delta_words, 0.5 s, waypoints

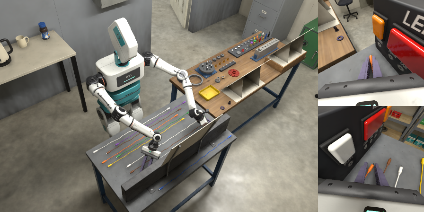R -28 1698 939, -31 71 -64, -90 0 44, 28. L 503 1698 1373, 69 71 18, 25 0 -97, 11. Base. Camera 1716, 3 74 68, 100 -4 0

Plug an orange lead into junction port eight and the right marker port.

R right 4 down 1 away 3 tipaway 0 close 1 L right 0 close 11 B500500500
